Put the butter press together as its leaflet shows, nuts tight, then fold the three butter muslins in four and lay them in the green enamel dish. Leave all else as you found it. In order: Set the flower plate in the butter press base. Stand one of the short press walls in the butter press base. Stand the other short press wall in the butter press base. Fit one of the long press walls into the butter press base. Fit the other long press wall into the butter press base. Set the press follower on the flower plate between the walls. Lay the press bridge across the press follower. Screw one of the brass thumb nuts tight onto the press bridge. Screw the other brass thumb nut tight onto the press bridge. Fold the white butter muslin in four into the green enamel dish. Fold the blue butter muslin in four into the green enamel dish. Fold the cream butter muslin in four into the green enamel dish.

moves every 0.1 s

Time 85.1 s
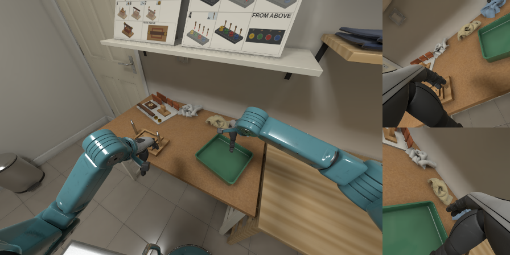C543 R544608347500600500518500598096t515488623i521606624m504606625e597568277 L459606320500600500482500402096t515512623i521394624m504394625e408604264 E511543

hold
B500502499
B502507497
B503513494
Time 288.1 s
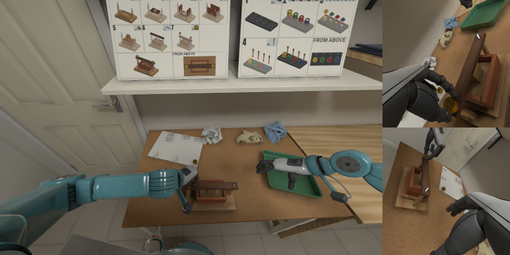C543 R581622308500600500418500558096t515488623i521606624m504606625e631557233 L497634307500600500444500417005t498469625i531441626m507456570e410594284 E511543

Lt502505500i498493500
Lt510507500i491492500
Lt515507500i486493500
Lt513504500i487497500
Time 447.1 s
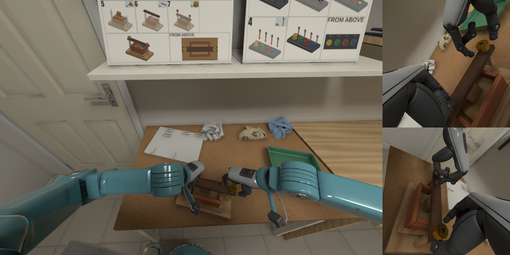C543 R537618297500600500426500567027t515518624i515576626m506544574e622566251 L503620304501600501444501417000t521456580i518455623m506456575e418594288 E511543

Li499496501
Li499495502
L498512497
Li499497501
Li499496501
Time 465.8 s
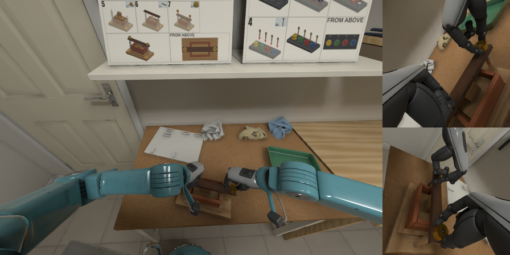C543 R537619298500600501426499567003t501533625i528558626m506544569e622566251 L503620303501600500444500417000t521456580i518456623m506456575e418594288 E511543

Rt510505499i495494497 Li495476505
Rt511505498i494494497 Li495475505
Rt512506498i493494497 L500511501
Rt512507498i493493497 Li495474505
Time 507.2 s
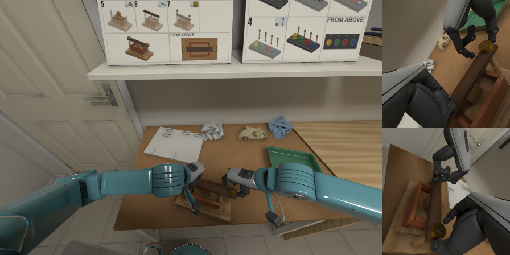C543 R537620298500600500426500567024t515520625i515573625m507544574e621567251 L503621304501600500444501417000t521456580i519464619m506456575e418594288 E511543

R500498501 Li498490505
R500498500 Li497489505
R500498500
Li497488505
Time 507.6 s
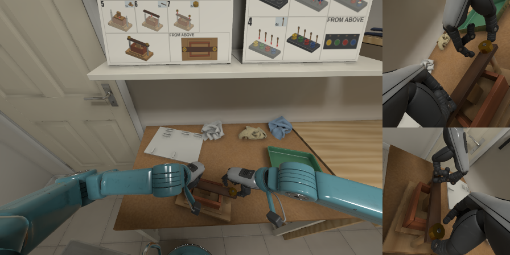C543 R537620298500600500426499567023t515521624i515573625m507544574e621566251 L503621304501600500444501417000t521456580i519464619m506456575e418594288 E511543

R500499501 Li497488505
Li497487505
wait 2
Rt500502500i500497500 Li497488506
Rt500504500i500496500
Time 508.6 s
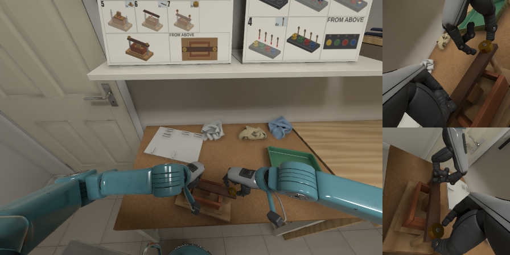C543 R537619298500600500426500567018t515522624i516567625m507544574e621566251 L503622304501600500444500417000t521456580i520465618m506456575e418594287 E511543

Ri500496500
Ri500496500 Li497489506
Ri500495500
Ri500495500
Ri500495500
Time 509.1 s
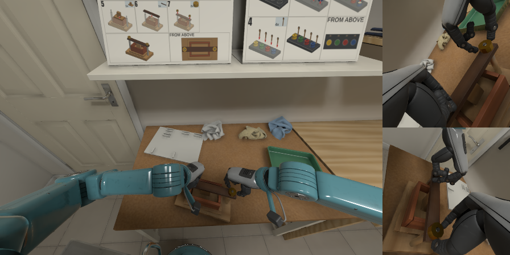C543 R537619298500600500426500567016t515521624i516561625m507544574e621566251 L503622304501600500444500417000t521456580i520466617m506456575e418594287 E511543

Ri501495500
Ri501495500 Li497487506
Rt500504500i501497499m499500499
Rt500508499i501493497m500500497 Li497486507
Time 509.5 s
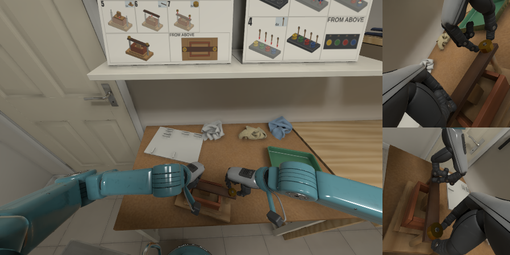C543 R537619298500600501426499567014t515522624i516557626m507544574e621566251 L503622304501600500444500417000t521456580i520466617m506456575e418594287 E511543

Rt501512498i502490495
Rt500507499i501493497m500500497 L498511499
Rt500505500i500495499m500500497
Rm500500497
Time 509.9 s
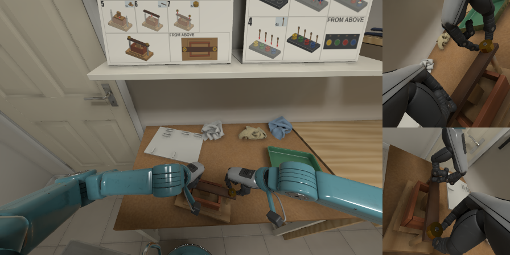C543 R537619298500600500426500567010t515525624i516556625m506544570e621566251 L503622304501600499444500417000t521456580i520467616m506456575e418594287 E511543

Rt500506499i501494499m500500497
Rt500507499i501492498m500500497
Rt500508499m500500497 Li496485508
Rt500508498i501491497m500500497 L498511499i496484508
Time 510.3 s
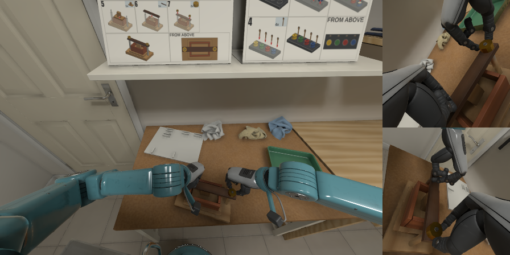C543 R537619298500600500426500567009t515525624i516555625m507544567e621566251 L503622304501600499444500417000t521456580i520467616m506456575e418594287 E511543

Rt500509498m500500497
Li496483508
Rm500501498
Rt501509498i501491497 Li496482509
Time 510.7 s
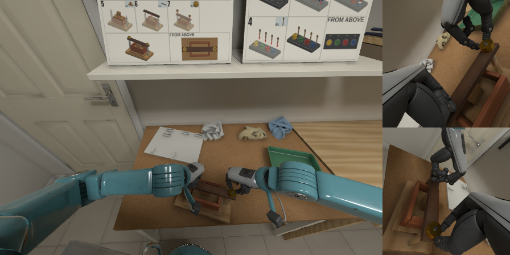C543 R537619298500600501426500567005t514529624i517552625m507545563e621566251 L503622304501600499444500417000t521456580i520467616m506456575e418594287 E511543

Rt502508498i501491497
Rt502508498i501491497
Rt502508498i501491496 L498511499
Li496481509
R499500500500504500500t502508498i501491497
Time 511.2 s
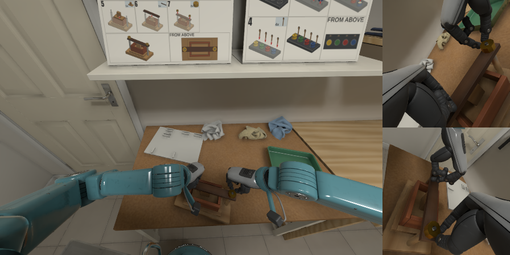C543 R538619298500600501426500567000t514532623i517549624m507545563e621566251 L503622303501600499444500417000t521456580i520467616m506456575e418594287 E511543

R499500500500510500500
R499500500499514500500i501493498 Li496480509
R499500501499515500500t502506499i501493498
R499500501500514500500t503506499
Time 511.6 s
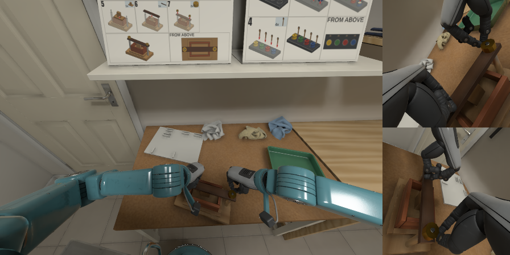C543 R538619298500600500439500579000t513535622i518546624m507545563e620569251 L503622303501600499444500417000t521456580i520467616m506456575e418594287 E511543

R499501500500514500500t503507499i501493497
R500501500500515501500t503510498i502491496
R499500500500515501500
R499500500500514500500
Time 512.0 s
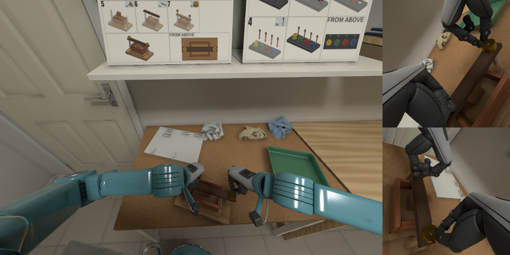C543 R538619298500600500456500590000t513536623i521544624m507545563e618573251 L503622303501600499444500417000t521456580i520466616m506456575e418594287 E511543

R499500500500514500500t503509498
R500500500500515500500
R500501500500515500500 Li496481510
R499501500500514500500t503508498i497495498
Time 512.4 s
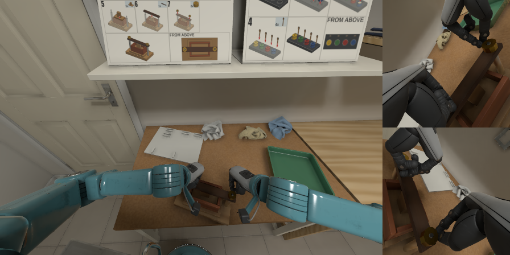C543 R538619298500600501476499597000t513538623i522544623m507545563e615577253 L503622304501600499444500417000t521456580i520467616m506456575e418594287 E511543

R500500500500514500500
R500500500500515500500t504508498 Li496481509
R500500501500499500500i500492497
Li496480509
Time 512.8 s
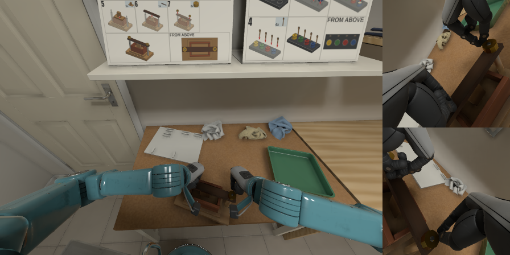C543 R538619298500600501488499599000t511538623i518546624m507545563e612580254 L503622303501600499444500417000t521456580i520467616m506456575e418594287 E511543

hold
Rt505509497
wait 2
Rt504507498i500498499m500499501
Rt504500500i498509502m500498506
Rt504494501i498517502m500499507 Li496481509
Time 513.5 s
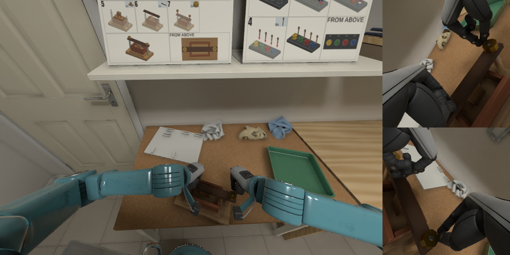C543 R538619298500600501485499599000t511537623i518546624m507544565e613579253 L503622304501600499444500417000t521456580i520466616m506456575e418594287 E511543

Rt504493501i498517502m500500506
Rt503493501i498513500m500500506
Rt503493502i499506500m500499504 Li496482509
Rt504493502m500500503
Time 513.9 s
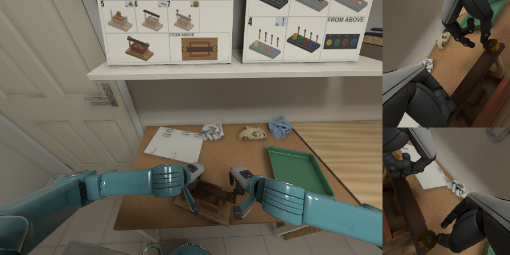C543 R539619299500600501485499599004t513534624i515563626m507543573e613579253 L503622303501600499444500417000t521456580i520466616m506456575e418594287 E511543

Rt504493501
Rt504493501
Li496482509
Rt504494501
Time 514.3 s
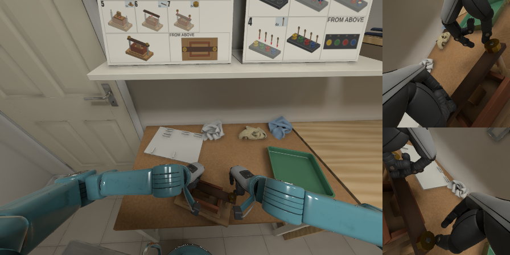C543 R539619299500600501485499599008t514531624i515563626m507544574e613579253 L503622303501600499444500417000t521456580i520467615m506456575e418594287 E511543

Li496483509
hold
hold
hold
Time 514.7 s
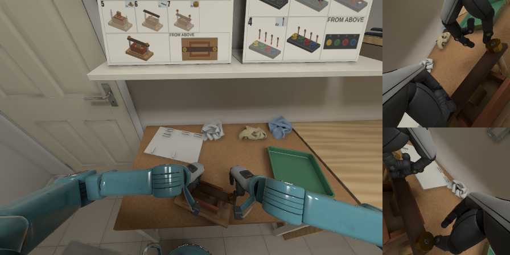C543 R539619299500600501485499599010t515528624i515563626m507544574e613579253 L503622303501600499444500417000t521456580i520467615m506456575e418594287 E511543

R499500500t503497501
Rt503498501
Rt503499501
hold
Rt502501500
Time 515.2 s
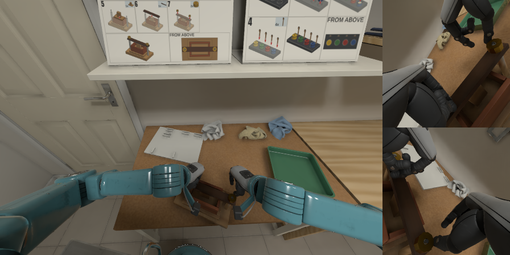C543 R539619299500600501485499599011t516527625i515563626m507544574e613579253 L503622304501600499444500417000t521456580i520467615m506456575e418594287 E511543

R499500500500497500500
R499500500500488500500t502502500
R499501499500481500500t502502500
R499501500500478500500t501501500
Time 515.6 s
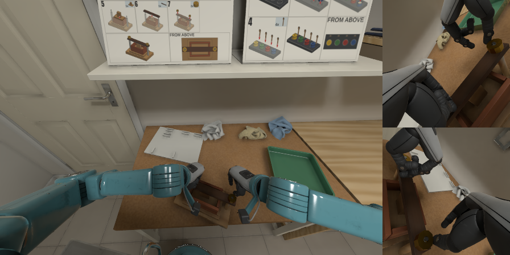C543 R538619298500600501470499595009t517529625i515563626m507544574e615577252 L503622304501600499444500417000t521456580i520467615m506456575e418594287 E511543

R500501500500478500500t498501500
R500500501500478500500
R500500501500506500500
hold
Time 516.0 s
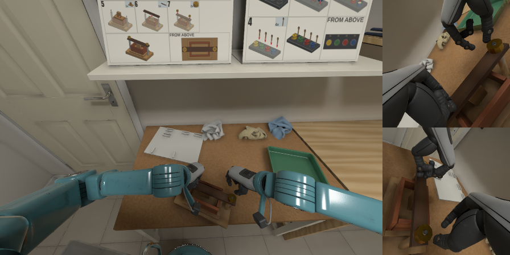C543 R538619298501600501453500588008t516530625i515563626m507544574e618573251 L503622304501600499444500417000t521456580i520467615m506456575e418594287 E511543

hold
hold
hold
R500501501500502500500t500497500i500503500
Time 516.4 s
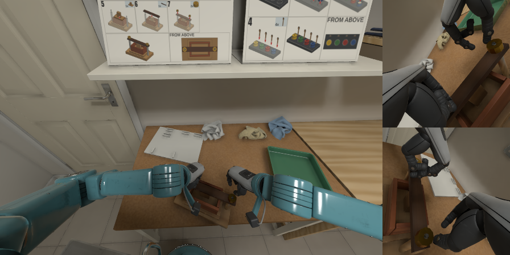C543 R538619298500600501459499591008t516530625i515563626m507544574e617575251 L503622304501600499444500417000t521456580i520467616m506456575e418594287 E511543

R500501501500504500500t500492500i500509500
R500500501500505500500t500490500i500510500
R500500501500504500500t500493499
R500501500499504500500
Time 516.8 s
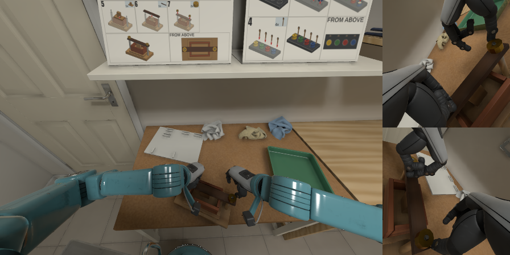C543 R538619298500600501465499594022t515521625i515573626m507544574e616576251 L503622304501600499444500417000t521456580i520467616m506456575e418594287 E511543

R500501500500504500500
R500500501500504500500t500499500
R499500501500504500500t500499500
R499500501500504500500
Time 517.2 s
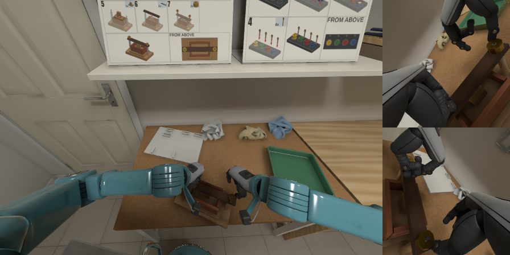C543 R538619298500600501471499596024t514520624i515574626m507544574e615577252 L503622304501600499444500417000t521456580i520467616m506456575e418594287 E511543

R500500500500503500500
hold
Rt502500501
hold
hold
Rt502500500
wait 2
Rt503500500
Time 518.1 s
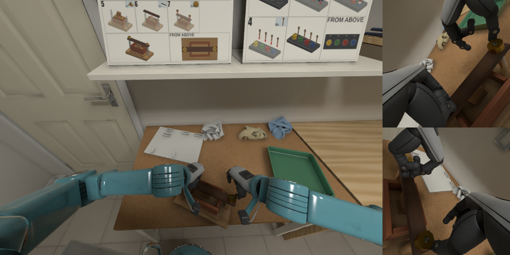C543 R538619298501600501473499596024t515520625i515574626m507544574e614578252 L503622304501600499444500417000t521456580i520467616m506456575e418594287 E511543

hold
hold
R500500501500494500500t502500499
R500501501500483500500
R500501501500475500500t502501499
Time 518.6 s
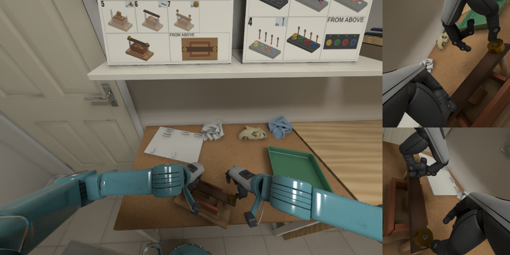C543 R538619298501600501457499590024t517520624i515574626m507544574e616576251 L503622304501600499444500417000t521456580i520467616m506456575e418594287 E511543

R500500500500473500500t500501500
R500500501500473500500t499500501
R500500501500473500500t498500501
R500500501500479500500
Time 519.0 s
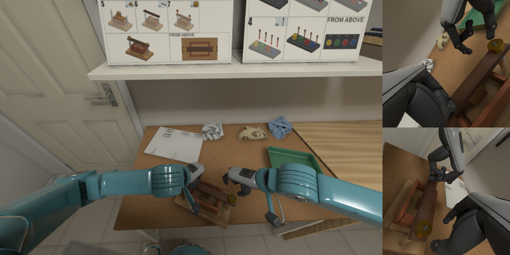C543 R538619298500600502426499567024t516520625i515574626m507544574e621569250 L503622304501600499444500417000t521456580i520467616m506456575e418594287 E511543

R500500501500490500500t499500500
R500501500499497500500
hold
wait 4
Rt500506500i500494500
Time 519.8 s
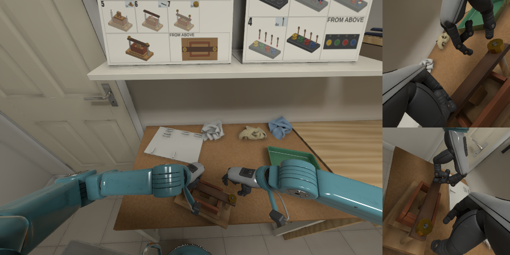C543 R538619298500600501422500563024t515520625i515574626m507544574e621567250 L503622304501600499444500417000t521456580i520467616m506456575e418594287 E511543

hold
Rt500506500i500494500
Rt500505500i500493500
Rt500505500i500494500
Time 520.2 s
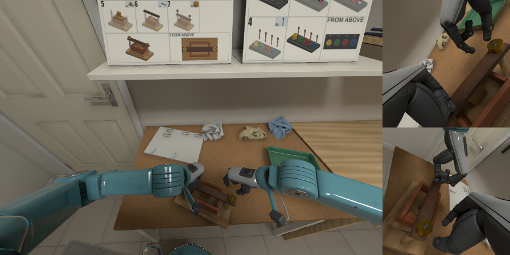C543 R538619298500600501422500563013t515527625i515566626m507544574e621567250 L503622304501600499444500417000t521456580i520467616m506456575e418594287 E511543

Rt500505500i500493500
Rt500505500i501493500
Rt500505500i501493500
Rt500505500i501493500
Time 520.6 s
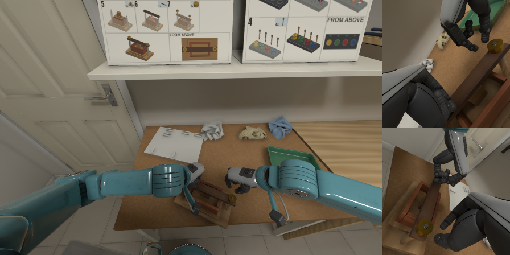C543 R538619298500600501422500563003t515533625i516558626m507544574e621567250 L503622304501600499444500417000t521456580i520467616m506456575e418594287 E511543

Rt500505500i501493500 Li496484509
Rt500505500i501494499
Rt499505500
Rt500506500
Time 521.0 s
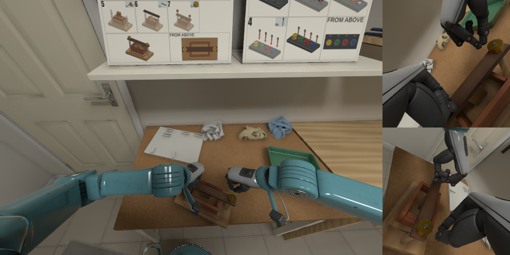C543 R538619298500600501422500563000t515538625i517550625m507544574e621567250 L503622304501600499444500417000t521456580i520467617m506456575e418594287 E511543

Rt500504498i500498499
Rt500506498i500496499m500500499
Rt500505498i500498499 Li496482508
Rt501508498i501496499m500500498
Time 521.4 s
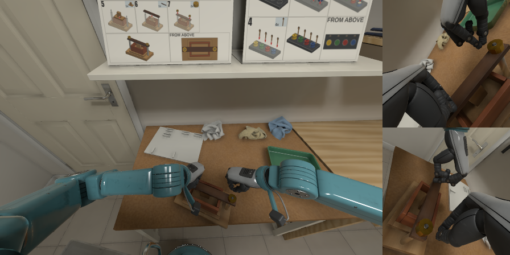C543 R538619298500600501422500563000t515539625i517550625m507544574e621567250 L503622304501600499444500417000t521456580i520467617m506456575e418594287 E511543

Rt501515495i502488495m500500497 Li496481508
Rm500500497 Li496479509
Rm500500497
Rm500500497
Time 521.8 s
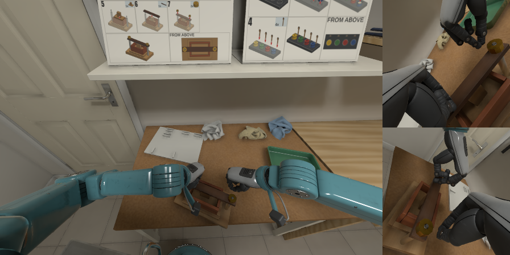C543 R538619298500600501422500563000t514541624i517550625m507544570e621567250 L503622303501600499444500417000t521456580i520466616m506456575e418594287 E511543

Rm500500497
Rm500500497 Li496482509
Rm500500497
Rm500500497 Li496483509
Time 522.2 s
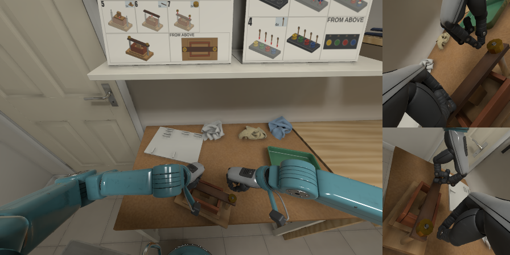C543 R538619298500600501422500563000t514541624i517550625m507544566e621567250 L503622303501600499444500417000t521456580i520465616m506456575e418594287 E511543

Rm500500497
Li496484509
Rm500501498
hold
R500500501t503517493i503483493 L498511500
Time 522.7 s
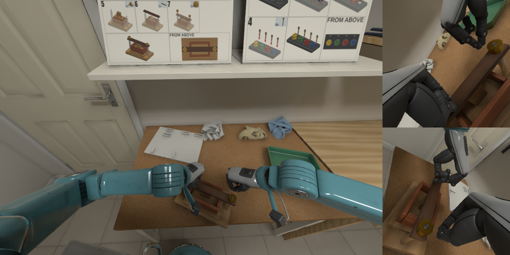C543 R538619298500600501422500563000t514541624i517550625m507545563e621567250 L503622304501600499444500417000t521456580i520467617m506456575e418594287 E511543

R500498501t503519492i504482492 L498509500
R500496501 L498505500
R500494501t503518493 L498500500i497483507
R500493500 L498495501501500501500i497483507
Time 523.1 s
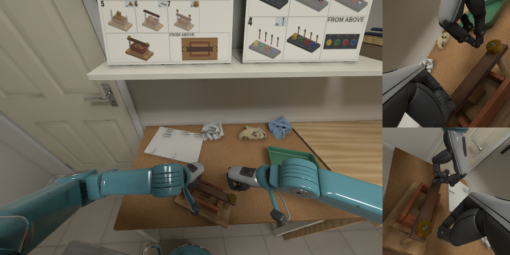C543 R537617298500600501422500563000t514542624i517550625m507545563e621567251 L503621303500600499444499417000t521456580i519462620m506456575e419594288 E511543

R500493499 L497490502501500501500i497484506
R499492498500499500500t502510496i502490496m500501498 L496487503501500501500i498491503
R499492497500498500500t501502498i501498499 L494486503i500499501
R499493497m500500501 L493487503i500501500
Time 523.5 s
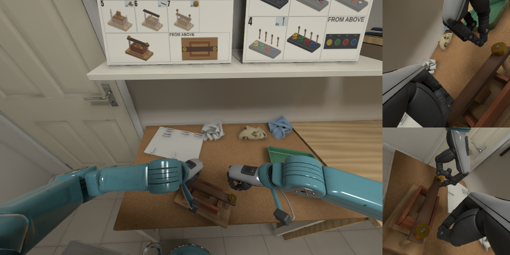C543 R537614297500600501422500562000t514541624i517551625m507546561e622565251 L501616304499600500444499417000t521456580i516446626m506456575e418592289 E511543

R499494497499499501500i501498499m500498504 L494489502i500503500
R499495497499498501500t501503499m500498505 L495492502i501505498
R499497498m500499504 L497494501
R499499499m500500503 L498497501
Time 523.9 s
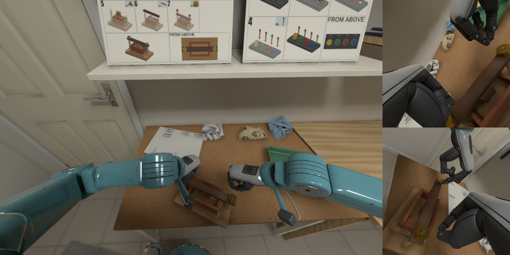C543 R537612296500600500420500561000t514540623i518551625m507544566e622564251 L499612305499600500444499417000t521456580i517452624m506456575e417591290 E511543

L499499500
R500500499
hold
hold
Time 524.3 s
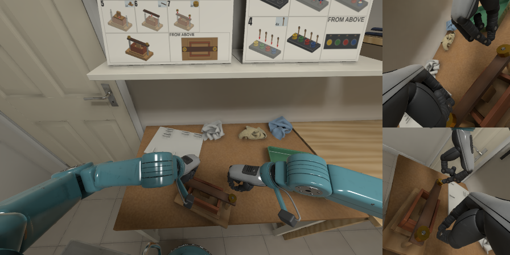C543 R537611295500600500420500560000t515540623i518551625m507544568e622564251 L498612305499600500444499417000t521456580i517452624m506456575e417591290 E511543

hold
hold
hold
R500500499
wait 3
Lt500499502i499497501
Lt499500515i499483504m499500511
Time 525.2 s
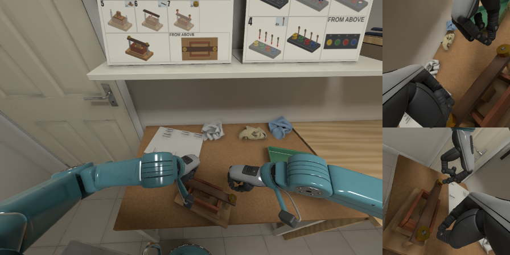C543 R537611295500600500420500560000t515540623i518551625m507544568e622564250 L498612305499600500444499417000t521456582i517450625m506456575e417591290 E511543

Lt497517537i500469505m499489532
Lt495545541i505454501m499459547
Lt495554526m500446538
Rt500502499 Lt497541507i505479497m501456518
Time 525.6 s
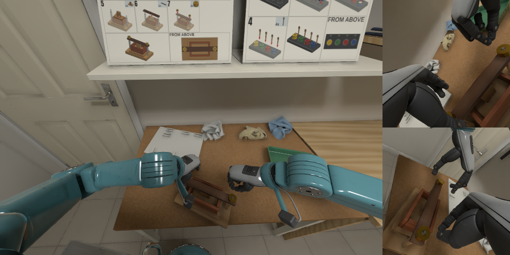C543 R537611295500600500420500560000t514540623i518551625m507544568e622564250 L498612305499600500444499417076t516501625i521405627m505413626e417591290 E511543

Lt499518498i504487496m501477502
Lt500507498m501486499
hold
Ri500501500
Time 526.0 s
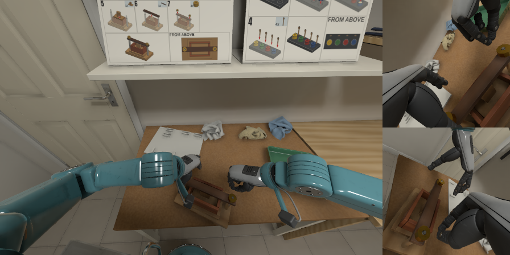C543 R537611295500600500420500560000t514540623i518551625m507544568e622564250 L498612305499600500444499417096t515512623i524399626m506394625e417591290 E511543

Rt500496501i499508502m499499505
Rt500478504i500526504m499499523
Rt500462503i503540502m498526549
Rt501458500i507545497m500550550
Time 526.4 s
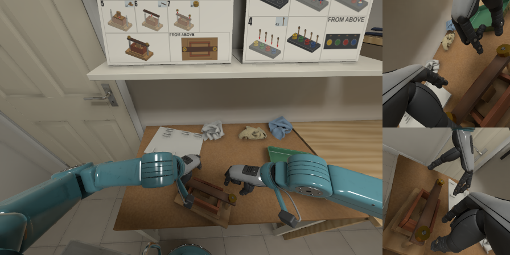C543 R537611295500600500420500560040t514513627i519584629m505552606e622564250 L498612305499600500444499417096t515513623i524399626m506394625e417591290 E511543

Rt501469497m501560532
Rt501480496m502541509
Rm501520500
hold
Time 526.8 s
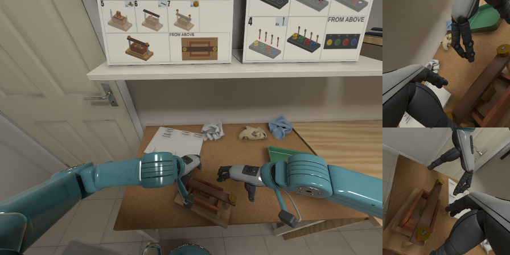C543 R537611295500600500420500560096t515488623i524604625m506605625e622564250 L498612305499600500444499417096t515513623i524399626m506394625e417591290 E511543

hold
Rt500501500
Rt500501500
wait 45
Rt500502501i500499500m500499500 Lt500497501i500497499m500501500
R500500499t500512502i500494501m500494500 L499500501500501500500t500488502i500503500m500506500
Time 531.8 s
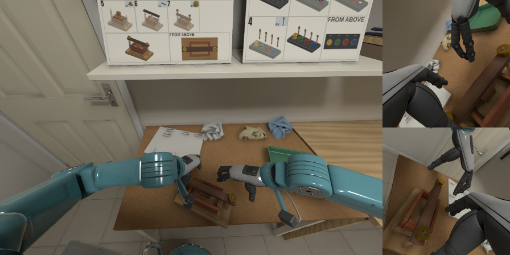C543 R537611295500600500420500560096t515489623i523602625m506606625e622564250 L498612305499600500444499417096t515511623i524399626m506394625e417591290 E511543

R500501498500501500500t500517501i500489500m500488500 L498500501500502500500t500483502i500508500m500512500
R499502497m500488500 L497501502500503500500t500486501i500507499m500512500
R499502496500502500500t500510499i500495498m500488500 L496501502500503499500t500490500m500512500
R499501495500503500500t499510500i500494499m500488500 L495501502500504499500t500490500i500506499m500512500
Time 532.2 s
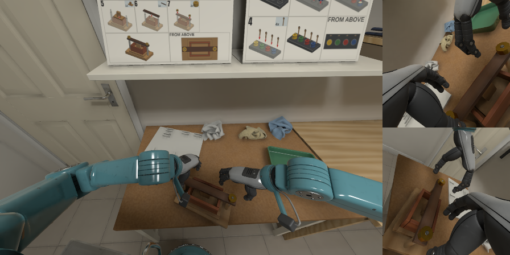C543 R536612294500600500422500562069t516507624i523591625m506591625e622565250 L497612305499600500440500420070t515494625i523408625m506409625e414590290 E511543

R499501495i500489500m500488500 L495501502500505500500t500489500i500511500m500512500
R498502494500502499500t500507500i500487500m500488500 L495501503500505500500t500490500i500512500m500512500
R499503494500503499500i500490500m500495500 L495501503500505500500t500498500i500511500m500505500
R499503495500503500500t500503500m500495500 L494501503500505500500t500499500i500504500m500505500
